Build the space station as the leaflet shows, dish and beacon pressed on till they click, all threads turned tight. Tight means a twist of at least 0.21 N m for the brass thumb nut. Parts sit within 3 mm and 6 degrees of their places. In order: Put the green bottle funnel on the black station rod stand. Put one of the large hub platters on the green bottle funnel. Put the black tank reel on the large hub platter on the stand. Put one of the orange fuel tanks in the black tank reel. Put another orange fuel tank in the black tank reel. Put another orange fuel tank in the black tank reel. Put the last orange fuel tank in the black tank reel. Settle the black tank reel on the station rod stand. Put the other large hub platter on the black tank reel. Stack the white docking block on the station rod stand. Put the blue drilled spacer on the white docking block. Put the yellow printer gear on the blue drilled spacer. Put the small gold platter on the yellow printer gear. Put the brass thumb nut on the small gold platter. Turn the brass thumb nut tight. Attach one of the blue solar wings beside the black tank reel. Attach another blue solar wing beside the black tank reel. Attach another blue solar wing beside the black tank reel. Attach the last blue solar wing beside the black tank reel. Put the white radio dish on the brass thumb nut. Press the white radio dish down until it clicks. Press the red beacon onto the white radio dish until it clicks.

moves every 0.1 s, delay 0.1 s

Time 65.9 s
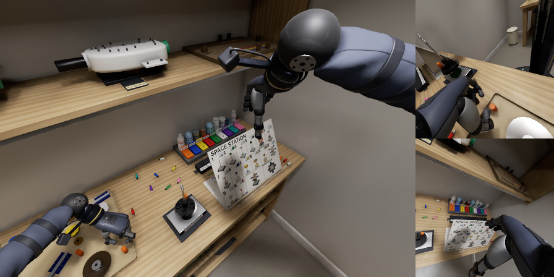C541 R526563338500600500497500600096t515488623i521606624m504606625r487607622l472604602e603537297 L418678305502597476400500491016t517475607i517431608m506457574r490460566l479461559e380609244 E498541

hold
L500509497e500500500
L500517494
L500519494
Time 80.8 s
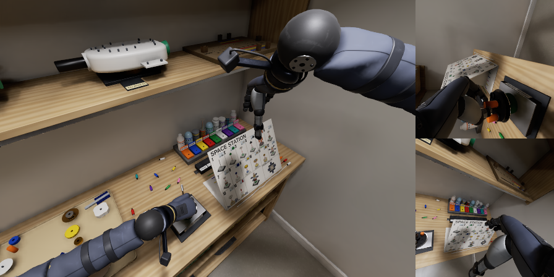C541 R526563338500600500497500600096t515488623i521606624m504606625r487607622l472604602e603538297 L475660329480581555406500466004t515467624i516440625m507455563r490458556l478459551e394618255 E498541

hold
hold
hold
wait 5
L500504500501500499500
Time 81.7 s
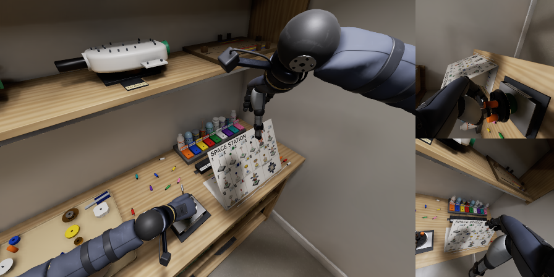C541 R526563338500600500497500600096t515488623i521606624m504606625r487607622l472604602e603538297 L475660329480581555406500465004t515467624i516440625m507455563r490458556l478459551e393618255 E498541

L500507499501500498500t502490497r499499500
L499507499501500498500
L500505500
L500503500
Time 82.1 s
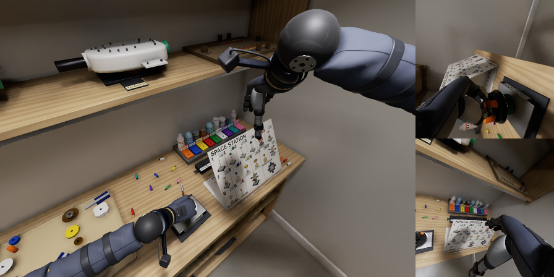C541 R526563338500600500497500600096t515488623i521606624m504606625r487607622l472604602e603538297 L475663329482581556406503465004t515467624i516440625m507455563r490457556l478459551e393619253 E498541

hold
hold
L500501500
L500502500t501492498i501508497
L500502500t500497499i500503499
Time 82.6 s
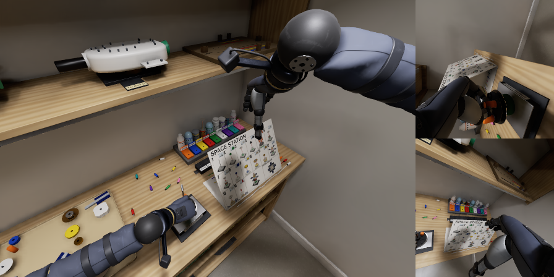C541 R526563338500600500497500600096t515488623i521606624m504606625r487607622l472604602e603538297 L475663329482581556406503465004t515467624i516440625m507455563r490457556l478459551e393619253 E498541

Lt500501500i500499500
Lt500502500i500498500
Lt500503500i499497500
Lt500504500i499496500
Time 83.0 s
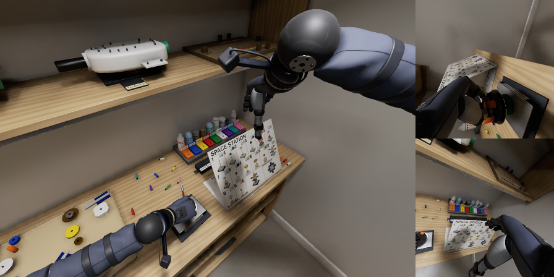C541 R526563338500600500497500600096t515488623i521606624m504606625r487607622l472604602e603538297 L475664329482581556406503466006t515468624i515439625m507455563r490457556l478459551e394619253 E498541

Lt500505500i500494500m500501505r500502503l500500503
Lm500501504r500502506l500501503
Li500497500m499501508r500501504l501502506
Lm499500506r500500502
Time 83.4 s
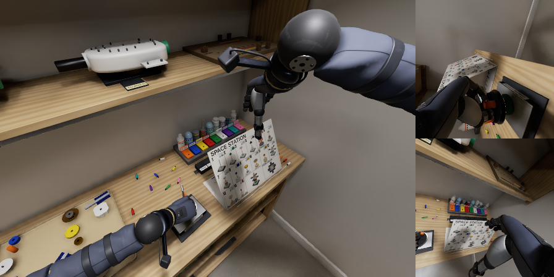C541 R526563338500600500497500600096t515488623i521606624m504606625r487607622l472604602e603538297 L475664329482581556406503465014t515473624i515433625m507456566r490459559l478459553e394619253 E498541

L500498500m499500506r500500502l500500503
L500492500m500500502l500500502
L500485500m500500502r500500502l500500502
L500482500r500500502
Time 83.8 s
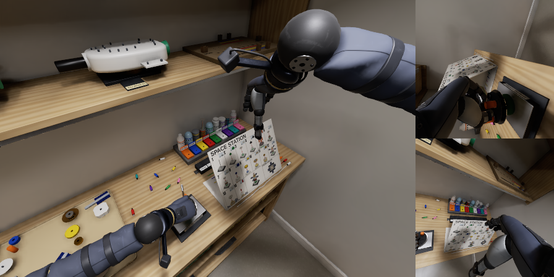C541 R526563338500600500497500600096t515488623i521606624m504606625r487607622l472604602e603538297 L475662329482581556406503466015t515474624i515431625m506457573r490459562l478460558e393619253 E498541

L500484499r500500502
L500491500m500500501r500500502
hold
Lr500501501
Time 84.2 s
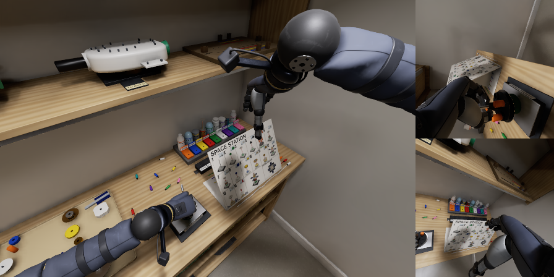C541 R526563338500600500497500600096t515488623i521606624m504606625r487607622l472604602e603538297 L475656329482581556406503466015t515474624i515431625m506457574r490459565l478460559e392618255 E498541

hold
L498500498t500501500
L490499493500496500500
L479499486500491500500
L469499478500486500500
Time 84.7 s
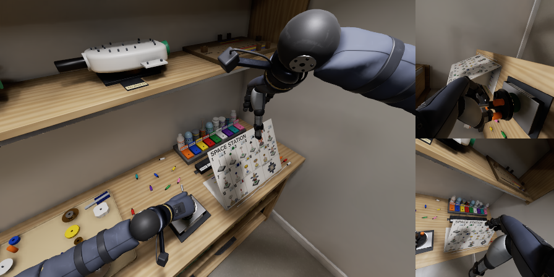C541 R526563338500600500497500600096t515488623i521606624m504606625r487607622l472604602e603538297 L473656328480581555407503463015t515475624i515431625m506457574r490460566l478460559e391617253 E498541

L461498474500483500500e482493466
L457498473500482500500
L456498473499482501500
L456499475499481501500
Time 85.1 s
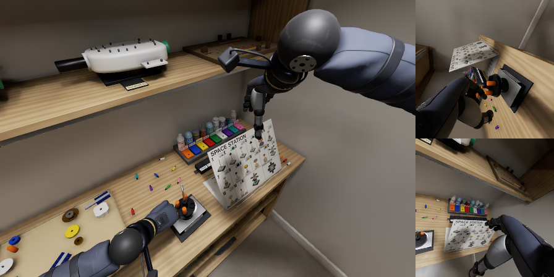C541 R526563338500600500496500600096t515488623i521606624m504606625r487607622l472604602e603538297 L457655318469581549418503443016t515475624i515431625m506457574r490460566l478460559e384615239 E498541

L455500478500481501500
L453502481500481500500
L452503483500481500500
L454503487500482501500
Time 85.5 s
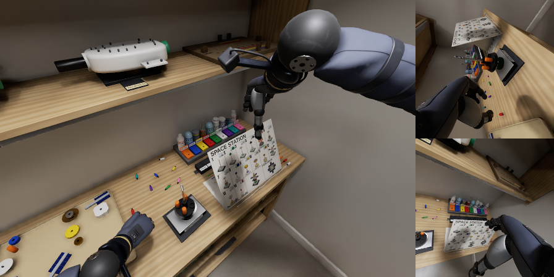C541 R526563338500600500496500600096t515488623i521606624m504606625r487607622l472604602e603538297 L437655307456582538437502423016t515475624i515431625m506457574r490460566l478460559e376607225 E498541

L457503490499483501500e487479490
L458504492499483501500e488480494
L458505494500483501500
L457505497500484500500
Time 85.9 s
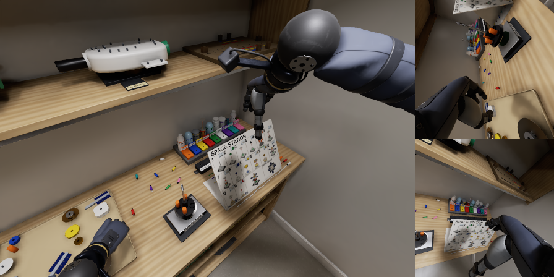C541 R526563338500600500497500600096t515488623i521606624m504606625r487607622l472604602e603538297 L417657302448582525459502409016t515475624i515431625m506457574r490460566l478460559e370597220 E498541

L457506498499485500500
L457506500499485500500
L457507502500484501500
L457507502500484501500
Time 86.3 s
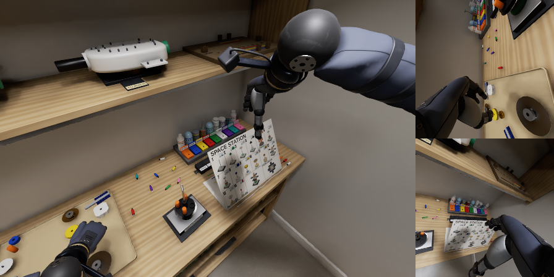C541 R526563338500600500497500600096t515488623i521606624m504606625r487607622l472604602e603538297 L398659300444582512481501402016t515475624i515431625m506457574r490460566l478460559e366589219 E498541

L457507503500485500500
L457507503500485500500
L457507503500485500500e497494505
L457507503499485500500
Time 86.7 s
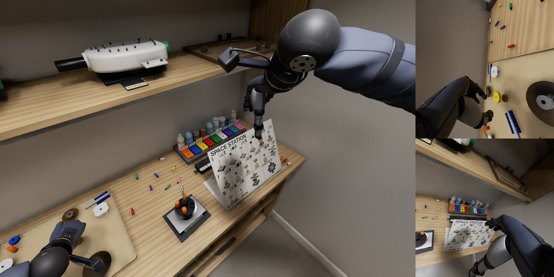C541 R526563338500600500497500600096t515488623i521606624m504606625r487607622l472604602e603538297 L379662301442582498505501400016t515475624i515431625m506457574r490460566l478460559e365586219 E498541

L457507503499485500500
L457507503500485500500
L456506503500485500500
L457507502500485500500
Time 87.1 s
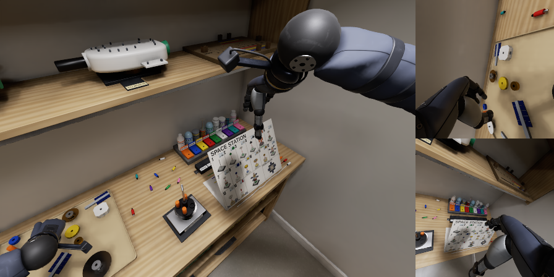C541 R526563338500600500497500600096t515488623i521606624m504606625r487607622l472604602e603538297 L360665302445582485527501404016t515475624i515431625m506457574r490460566l478460559e365586221 E498541

L457507503500485501500
L456507503500485501500
L456507503500485500500
L457507503500485500500
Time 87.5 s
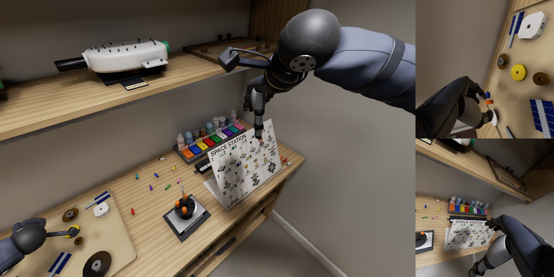C541 R526563338500600500497500600096t515488623i521606624m504606625r487607622l472604602e603538297 L341669302449582472548500412016t515475624i515431625m506457574r490460566l478460559e367591223 E498541

L456506502500485500500
L456506502500485500500
L458507502500485500500
L465506503500488501500
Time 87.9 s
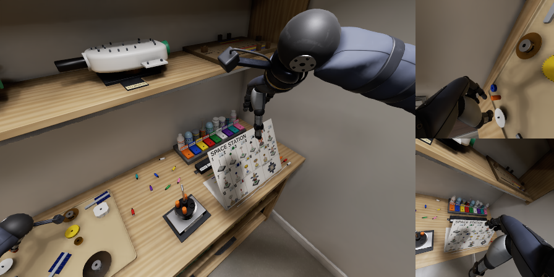C541 R526563338500600500497500600096t515488623i521606624m504606625r487607622l472604602e603538297 L322672303458582461567500426016t515475624i515431625m506457574r490460566l478460559e370598230 E498541

L474504502500491501500
L486501501
hold
hold
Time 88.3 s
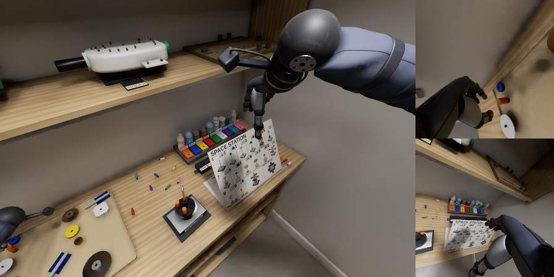C541 R526563338500600500497500600096t515488623i521606624m504606625r487607622l472604602e603537297 L311674303464582456577499436016t515475624i515431625m506457574r490460566l478460559e373602239 E498541

hold
L500500500
hold
hold
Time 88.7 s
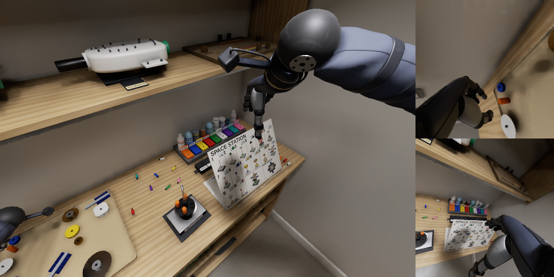C541 R526563338500600500497500600096t515488623i521606624m504606625r487607622l472604602e603538297 L311674303463582456577500436016t515475624i515431625m506457574r490460566l478460559e373602239 E498541

hold
L500508500
L500516501
L500519501
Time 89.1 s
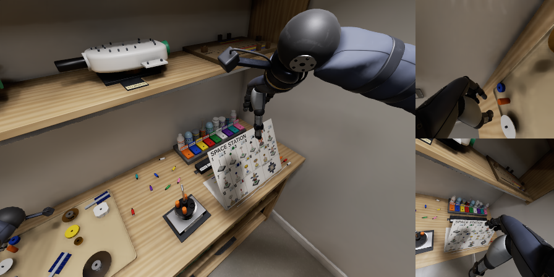C541 R526563338500600500497500600096t515488623i521606624m504606625r487607622l472604602e603538297 L311675303463582456577500436016t515475624i515431625m506457574r490460566l478460559e374603239 E498541

L500518501t500497500i500504500
L500517501t500496500i500505500
L500514500i500505500
L500507500t500497500i500505500
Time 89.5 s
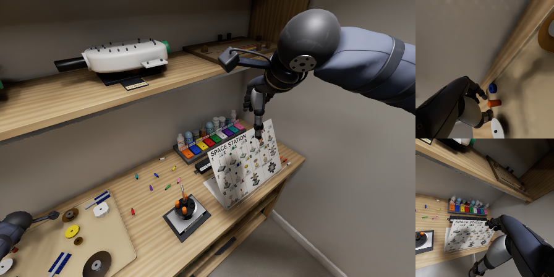C541 R526563338500600500497500600096t515488623i521606624m504606625r487607622l472604602e603537297 L311683304463582456577500436012t515473624i515434625m506457574r490460566l478460559e378607243 E498541

Lt500497500i500505500
Lt500497500i500505500
Lt500497500i501505500
Lt500501500i500502499
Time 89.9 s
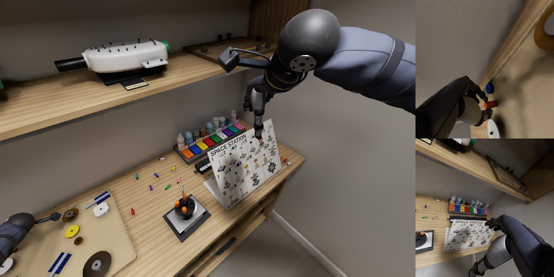C541 R526563338500600500497500600096t515488623i521606624m504606625r487607622l472604602e603537297 L311685304463582456577500436006t515470624i515439626m506457574r490460566l478460559e378607245 E498541

Lt501496499i501505498m500500499
Lt501491498i501509497m500500497r500500497l501500498
Lt501488497i501510497
L500499499m500500497r500500497l501499497
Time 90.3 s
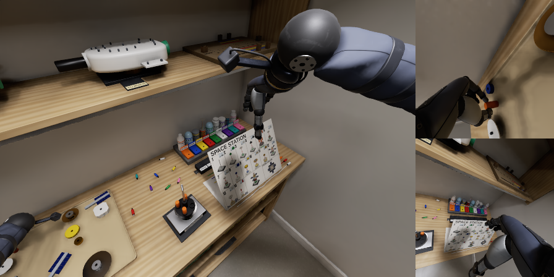C541 R526563338500600500497500600096t515488623i521606624m504606625r487607622l472604602e603538297 L311685304463582456577500436005t515470624i516442625m506457573r490460565l478460559e378607245 E498541

L501492499t501488497i502511497m500500497r500500497
L501483500m500500497l501500498
L500475500m500500497r500500497l500500498
L502470499m500500497l500500498e486483487
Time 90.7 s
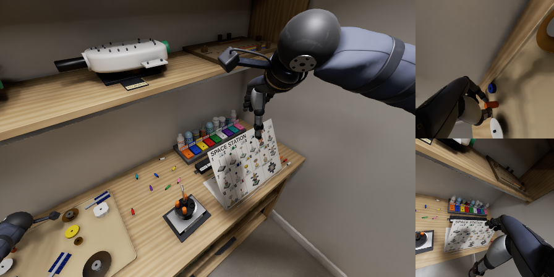C541 R526563338500600500497500600096t515488623i521606624m504606625r487607622l472604602e603538297 L311681304463582456577500436004t515468624i516442626m506456569r490460561l479460556e377606242 E498541

L512472498500501500500m500500497r500499497l500500498e485482483
L523477497500503500500
L536482495500505500500m500500497r500499498l500499498
L546485494500506500500
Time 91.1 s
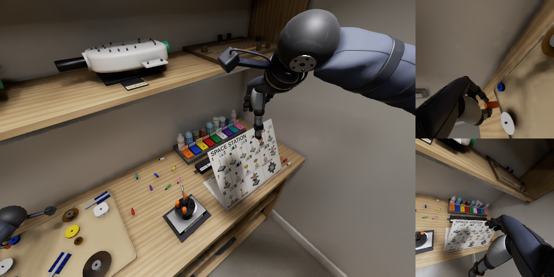C541 R526563338500600500497500600096t515488623i521606624m504606625r487607622l472604602e603538297 L315671303462582457576500435004t515468624i516442626m506456566r490460559l479460553e371599235 E498541

L551488492500507500500
L552489492500507500500t502489497m500499498r500499499l500499499
L553489493499507499500
L553490493499507499500e497493493
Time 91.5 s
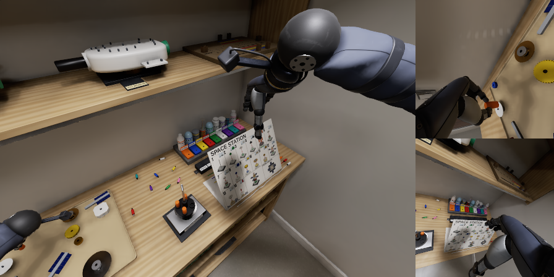C541 R526563338500600500497500600096t515488623i521606624m504606625r487607622l472604602e603537297 L337664301457582462568501427004t515468624i516442626m506456563r490459557l478459552e368594226 E498541

L552490493500507500500r499499499
L552489493500507500500
L553489493499507500500
L553489493499508500500
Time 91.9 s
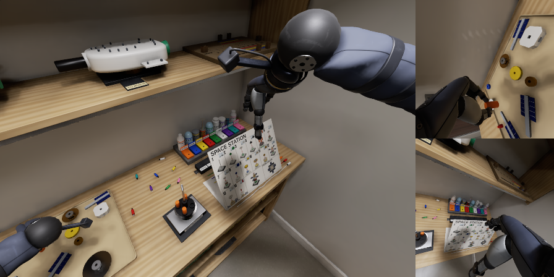C541 R526563338500600500497500600096t515488623i521606624m504606625r487607622l472604602e603537297 L360659298453582467559501420005t515468624i516442626m507455562r490458556l478458551e368592223 E498541

L552489493500508500500
L552489493500507500500
L552490493500507499500
L552490493500507499500e515523508
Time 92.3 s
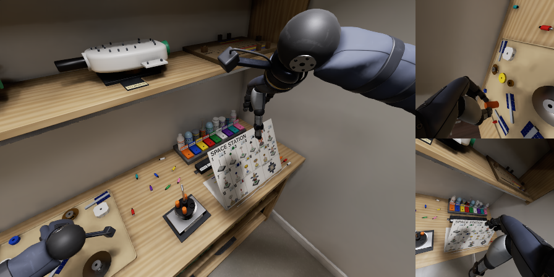C541 R526563338500600500497500600096t515488623i521606624m504606625r487607622l472604602e603537297 L382655295449582472550501413005t515468624i516442626m507455562r489458556l478458551e371599223 E498541

L552489493499507500500
L552489493499507500500
L552490493500508500500
L552490494500508500500e545542499
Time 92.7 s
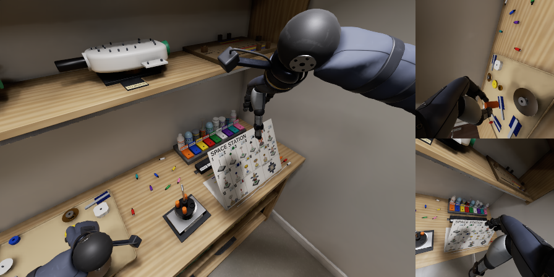C541 R526563338500600500497500600096t515488623i521606624m504606625r487607622l472604602e603537297 L405650292447582477540500408005t515468624i516442626m507455562r489458556l478458551e379611227 E498541

L552490497500508500500e566552486
L552490499499507500500e572546487
L552491504500508501500e568534496
L552492509500508501500e566525500
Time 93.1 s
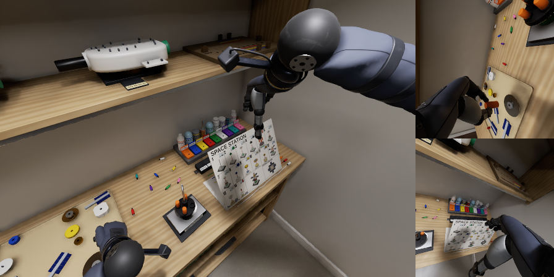C541 R526563338500600500497500600096t515488623i521606624m504606625r487607622l472604602e603537297 L427645291445582484529500404005t515468624i516442626m507455562r489458556l478458551e404629225 E498541

L550493515500508500500e564518503
L548494520500509500500e553511513
L546495524500509500500e540506525
L544496528500508500500e533502531
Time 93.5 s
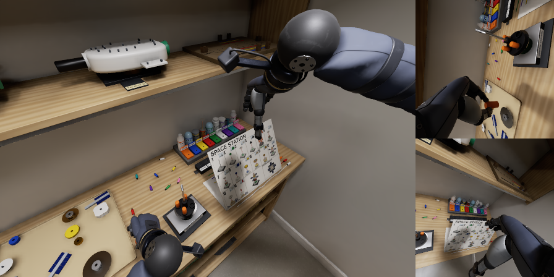C541 R526563338500600500497500600096t515488623i521606624m504606625r487607622l472604602e603538297 L449642297443581491517500401005t515468624i516442626m507455562r489458556l478458551e430638228 E498541

L542497532500508499500e530499532
L539498535500508499500
L537499537500508500500e521494535
L535501539501508500500e512491541
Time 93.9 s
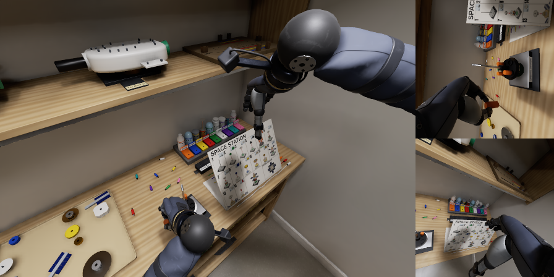C541 R526563338500600500497500600096t515488623i521606624m504606625r487607622l472604602e603538297 L468641311442581497505500400005t515468624i516442626m507455562r489458556l478458551e444638241 E498541

L533505540501508499500e501488546
L529510539500508499500t503489497r500499500e496485546
L521516534500508499500e497488531
L514521528500507499500e494491520
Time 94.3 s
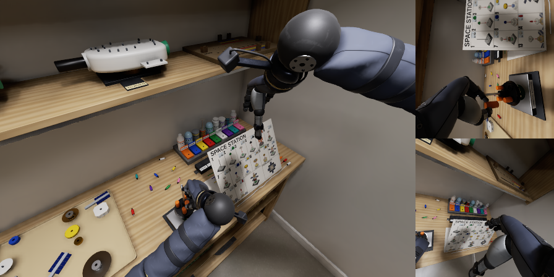C541 R526563338500600500497500600096t515488623i521606624m504606625r487607622l472604602e603537297 L481642326441581504494500400005t515468624i516442626m507455562r489458556l478458551e447632261 E498541

L505527519500505499500e487495513
L496530512501504499500e484499504
L491529506
L490523502500501499500
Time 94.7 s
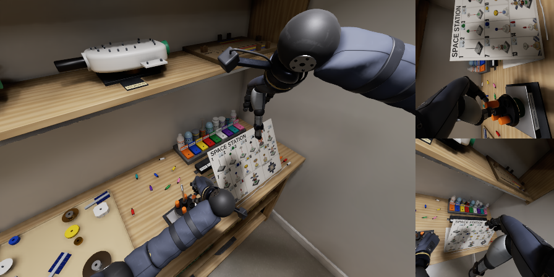C541 R526563338500600500497500600096t515488623i521606624m504606625r487607622l472604602e603537297 L485653338442581509485500401005t517468624i516442626m507455562r490457556l478458551e443630267 E498541

L493514499500501499500
hold
hold
hold
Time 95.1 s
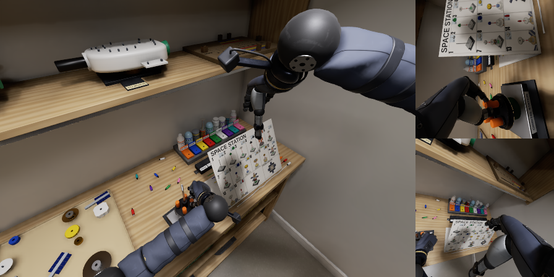C541 R526563338500600500497500600096t515488623i521606624m504606625r487607622l472604602e603537297 L483660338443581510483501401005t517468624i516442626m507455562r490457556l478458551e440631264 E498541

hold
Lt500488496
hold
hold
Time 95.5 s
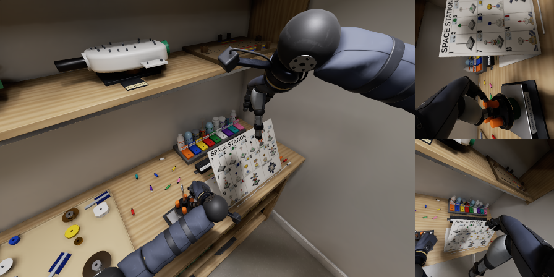C541 R526563338500600500497500600096t515488623i521606624m504606625r487607622l472604602e603538297 L483660338443581510483501401005t517468624i516442626m507455562r490457556l478458551e440631264 E498541

L500499501498500502500
L500500502497500503500
L500503502498500502500
L500506500
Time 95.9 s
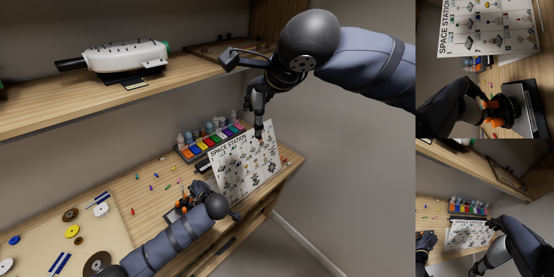C541 R526563338500600500497500600096t515488623i521606624m504606625r487607622l472604602e603537297 L482660339441580508484498401004t516468624i516442626m507455562r490457556l478458551e441631265 E498541

L500506499
L500505499
hold
L500501500
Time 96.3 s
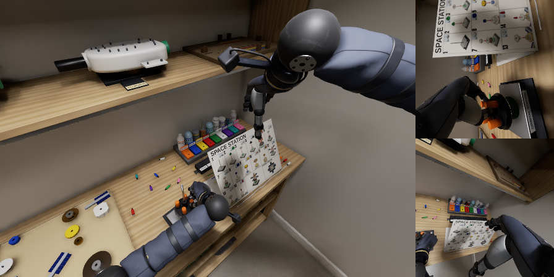C541 R526563338500600500497500600096t515488623i521606624m504606625r487607622l472604602e603538297 L482662339440580508483497401004t516468624i516442626m507455562r490457556l478458551e441631265 E498541

hold
hold
L500501500
L500502500t501492498i501508497
Lt500497499i500503499
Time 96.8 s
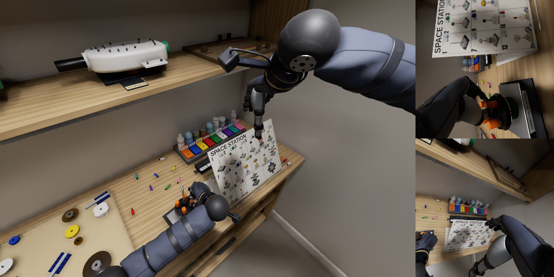C541 R526563338500600500497500600096t515488623i521606624m504606625r487607622l472604602e603537297 L482663339441580508483497401004t516468624i516442626m507455562r490457556l478458551e441631265 E498541

Lt500501500i500499500
Lt500502500i500498500
Lt500503500i500497500
Lt500504500i499496500
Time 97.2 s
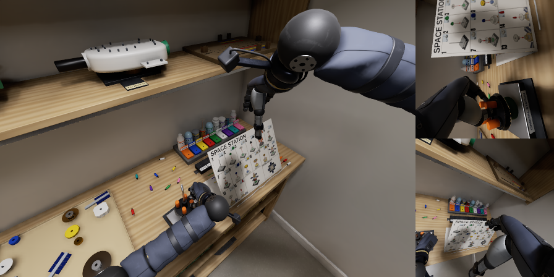C541 R526563338500600500497500600096t515488623i521606624m504606625r487607622l472604602e603537297 L482663339441580508483497401007t516470624i516440626m507455562r490457556l478458551e441631265 E498541

Lt500506500i499492500m500501505r500502503l501502503
Lt500503500m500501504r501503504l500501503
Lm500501508r500502506l501502505
Lm500500504l500501502
